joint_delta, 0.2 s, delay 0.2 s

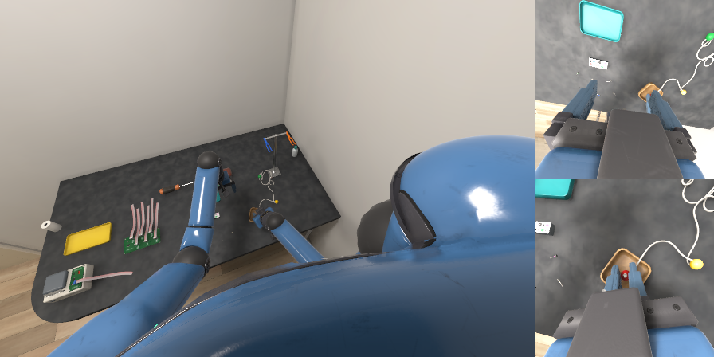R joints -16 -17 96 -1 -42 1, 439 -115 32, 58 16 -80, 27 -96 0, 18. L joints -25 24 82 0 -107 25, 532 5 181, 0 0 -100, 0 -100 0, 94. Torso joints 801. Camera 94 -27 913, 50 -21 -84, -39 -92 0

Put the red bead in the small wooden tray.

R499502487499510502512
